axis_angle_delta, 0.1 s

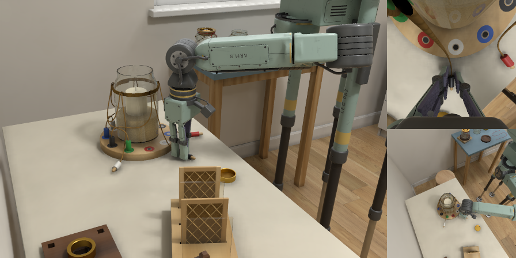R 642 150 22, 0 0 -100, -81 -58 0, 14. Base. Camera 965 988 522, -35 -83 -44, -93 38 2

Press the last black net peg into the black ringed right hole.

position: -0.1 0.3 0.3; rotation: 0.87 0.50 0.00 0.5; gripper: 1.2
base: 0.0 0.0 0.0
